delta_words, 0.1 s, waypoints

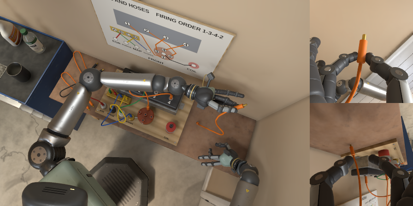R 312 1190 116, -42 74 52, -78 0 -62, 26, tips 0 -23 145, 23 102 129, 0 21 147, -23 99 133. L 285 776 219, 85 -24 -47, -51 -64 -58, 8, tips 0 14 144, 23 -77 146, 0 -11 147, -23 -77 146. Base. Camera 1309, 0 96 29, 100 0 0

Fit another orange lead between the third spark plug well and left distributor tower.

R right 1 down 7 away 13 tipaway 0 open 1t500500500i500500500m500500500r500504496 L down 1 tipaway 0 close 8t500482492i500500500m500533480r500501500 B500500500
